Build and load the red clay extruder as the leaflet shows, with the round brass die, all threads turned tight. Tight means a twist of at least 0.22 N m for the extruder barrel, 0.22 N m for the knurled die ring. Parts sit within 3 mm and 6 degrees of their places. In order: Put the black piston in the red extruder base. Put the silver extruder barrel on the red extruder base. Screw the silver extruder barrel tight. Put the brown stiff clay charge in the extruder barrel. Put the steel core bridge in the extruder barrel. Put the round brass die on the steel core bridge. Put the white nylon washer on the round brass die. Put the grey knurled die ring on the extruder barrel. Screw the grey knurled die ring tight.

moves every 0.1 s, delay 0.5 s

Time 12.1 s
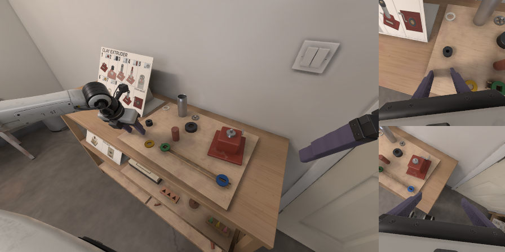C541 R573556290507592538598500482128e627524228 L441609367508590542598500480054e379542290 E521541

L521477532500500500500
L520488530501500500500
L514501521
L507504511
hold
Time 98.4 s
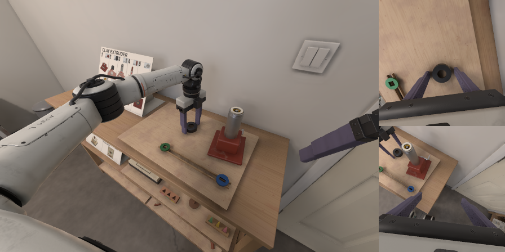C541 R573556290507592538598500482128e627524228 L502609374500600500569500572068e448541322 E521541

hold
L500500500
hold
hold
hold
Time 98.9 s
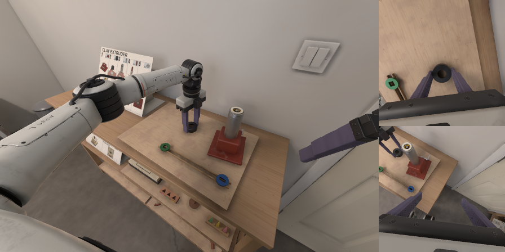C541 R573556290507592538598500482128e627524228 L502609374500600500569500572058e448541322 E521541

L502492498500498500500
L505483496500495500500
L509469494500491500500
L512458491499488500500
L513450490500487500500
L514449489500486500500
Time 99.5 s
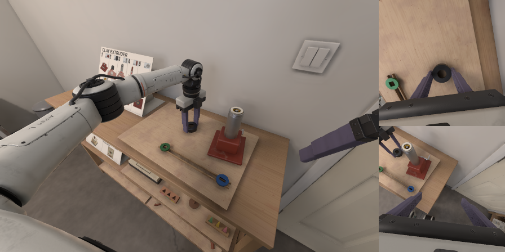C541 R573556290507592538598500482128e627524228 L502609374500600500569500573058e448541322 E521541

L515449488499486500500
L516451488499486500500
L520456485500486500500
L524461482500486500500
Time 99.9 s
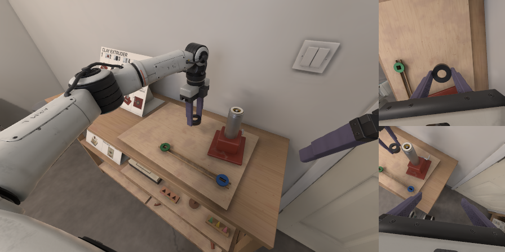C541 R573556290507592538598500482128e627524228 L506594371500600500557500582058e450535322 E521541

L528466479500486500500
L532472476500486500500
L534481474500486501500
L534489474500487500500
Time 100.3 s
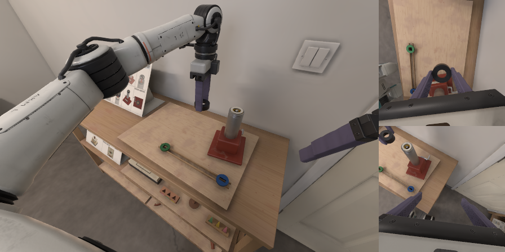C541 R573556290507592538598500482128e627524228 L512574367500600500540500592058e456524320 E521541

L529500478500488500500
L521509484500490500500
L513512490500494500500
L507510495500497499500
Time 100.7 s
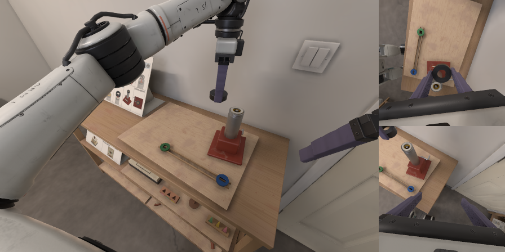C541 R573556290507592538598500482128e627524228 L527557356500600500516500599058e467515315 E521541

L503506498
hold
hold
hold
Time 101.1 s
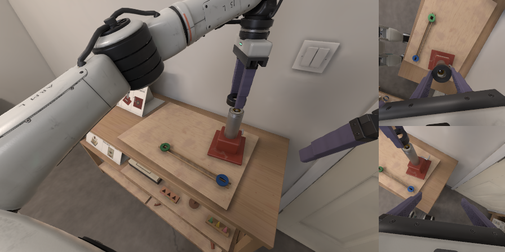C541 R573556290507592538598500482128e627524228 L538558347499600500499500600058e477514310 E521541

L500503500
L500506500
L500508501
L500508501
L499507500
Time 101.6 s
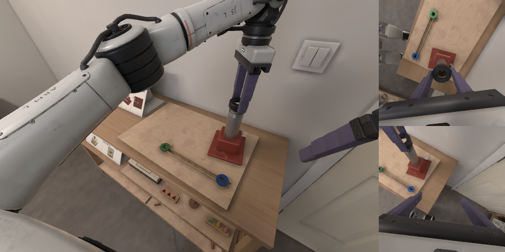C541 R573556290507592538598500482128e627524228 L539560346500600500498500600058e477516311 E521541

L499505500
L500502500
hold
hold
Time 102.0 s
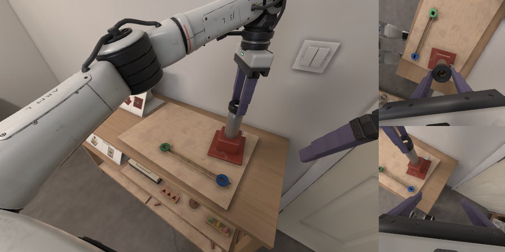C541 R573556290507592538598500482128e627524228 L539563346500600500498500600058e476517312 E521541

L500500500500517500500
L500501500500535500500
L500501500500545500500
L500501500500551501500
L500501500500554501500
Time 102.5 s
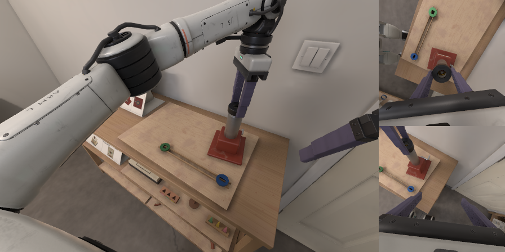C541 R573556290507592538598500482128e627524228 L539565346500600500498500600058e475518312 E521541

L500501501500554500500
L500501501500553500500
L500501500500553500500
L500501500500554500500
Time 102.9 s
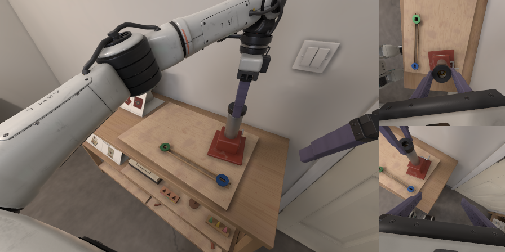C541 R573556290507592538598500482128e627524228 L539565346500600500541500591058e475518313 E521541

L500501501500554500500
L500501501500554500500
L500501501501554500500
L500501500501554500500
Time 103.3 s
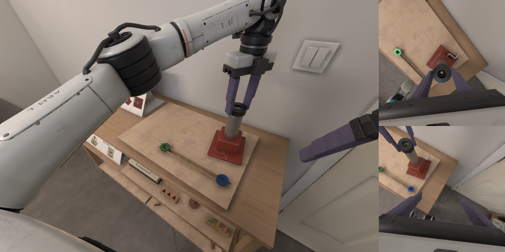C541 R573556290507592538598500482128e627524228 L539565346500600500595500531058e475518313 E521541

L500501501500554500500
L500501501500554500500
L500501500501554500500
L500501500501554500500
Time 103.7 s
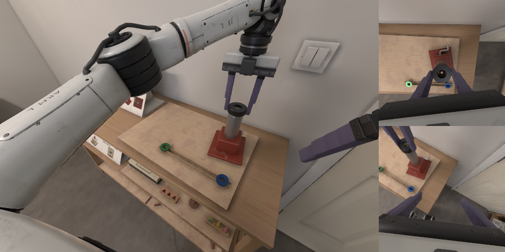C541 R573556290507592538598500482128e627524228 L539565346500600500587500451058e475518313 E521541

L500501500500553500500
L500501501500553500500
L500501500501554500500
L500501500501554500500
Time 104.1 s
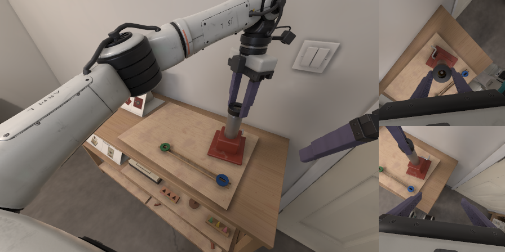C541 R573556290507592538598500482128e627524228 L539565346500600500522500402058e475519313 E521541

L500501500500554500500
L500501500500554500500
L500501500500554500500
L500501500500554500500
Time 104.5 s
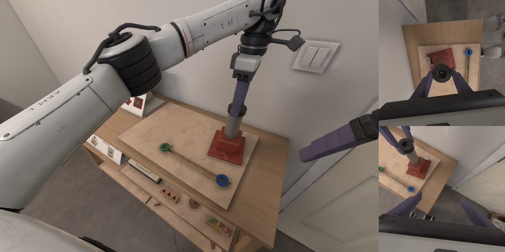C541 R573556290507592538598500482128e627524228 L539565346500600500443500418058e475519312 E521541

L500501500500553500500
L500501500500548500500
L500501500500540500500
L500501500500523500500
